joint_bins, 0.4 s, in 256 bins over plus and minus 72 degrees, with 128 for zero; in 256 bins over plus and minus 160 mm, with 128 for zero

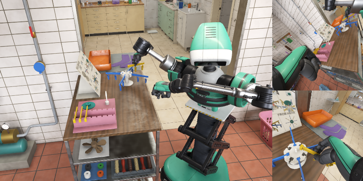R joints 150 42 66 109 -74 -60 -60, -35 -728 160, 32 -12 -94, -30 -95 2, 2, tips 15 38 124, 24 55 125, 6 55 125, -10 43 56, -22 42 51. L joints -50 145 82 97 147 -46 -39, 453 -80 306, 0 -36 -93, -2 93 -36, 0, tips 21 -44 80, 17 -48 124, 6 -44 74, -10 -40 66, -22 -39 60. Torso joints 191. Base. Camera 1230 525 907, -62 -61 -49, -69 72 -4

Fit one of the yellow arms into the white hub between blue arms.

129 134 131 129 135 129 120 0 128 128 128 128 128 128 128 128 128 128 128 128 128 128 128 128 128 128 128 128 128 128 0 128 128 128 128 128 128 128 128 128 128 128 128 128 128 128 128 128 128 128
